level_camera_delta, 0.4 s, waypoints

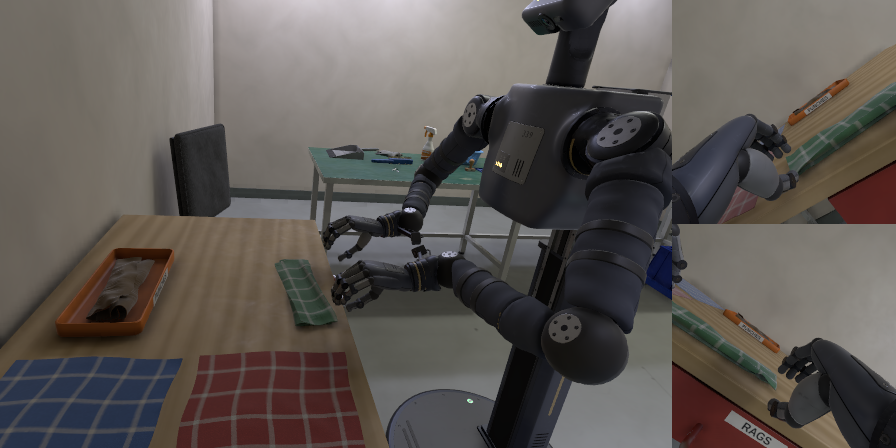R 41 438 950, -65 73 -20, -70 -68 -21, 37, tips 15 21 124, 21 73 125, 4 73 125, -12 74 122, -28 76 109. L 59 435 709, -64 77 -8, 76 64 10, 26, tips 15 -27 124, 21 -68 125, 4 -68 125, -12 -68 121, -27 -70 109. Base. Camera 1279, 3 36 93, 100 -9 0

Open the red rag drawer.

R543523522497509513506t500497500i500503500m500503500r500503500l500503500 L500500500500500500501t500501500i500500500m500500500r500500500l500500500 B500500500
